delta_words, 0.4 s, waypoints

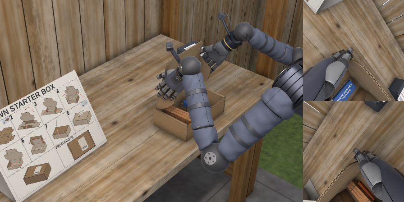R 182 953 1601, -81 39 -44, -5 70 71, 30, tips 56 104 74, 27 143 97, 4 155 100, -17 146 96, -40 123 85. L 115 951 1520, 33 38 87, 71 -71 4, 31, tips 55 -104 74, 27 -144 96, 5 -156 99, -19 -146 94, -39 -122 87. Base. Camera 1180, 0 58 82, 100 -1 0

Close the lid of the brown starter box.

R right 17 down 13 near 19 tipaway 6 ccw 1 tipleft 9 close 2t498500501m501496505r500497504l500500501 L right 20 down 14 near 13 tipaway 7 tipleft 7 close 4t500501502i500500501m500507508r502502504l499498496 B500500500
